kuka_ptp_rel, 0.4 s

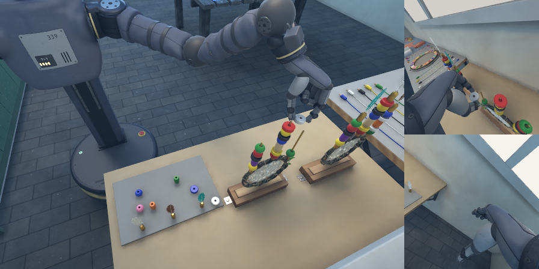R joints 99 51 -67 108 -107 95 -127, 540 -220 1035, 0 0 -100, 100 0 0, 96, tips 15 -12 123, 21 106 124, 4 106 125, -13 107 122, -28 104 102. L joints 77 40 -19 56 22 -90 48, 693 536 1017, 29 -18 -94, -54 -84 0, 12, tips 15 -27 124, 15 -64 126, 7 -44 66, -10 -42 59, -21 -40 53. Torso joints 549. Base. Camera 907 179 1362, -57 27 -77, 41 91 2

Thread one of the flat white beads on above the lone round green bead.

R: PTP_REL {A1 -0.08, A2 0.04, A3 -0.02, A4 -0.12, A5 -0.02, A6 -0.11, A7 -0.12}
L: PTP_REL {A1 2.53, A2 -2.14, A3 -1.28, A4 -5.16, A5 -1.40, A6 2.39, A7 -0.57}
L: GRIP(0.0)
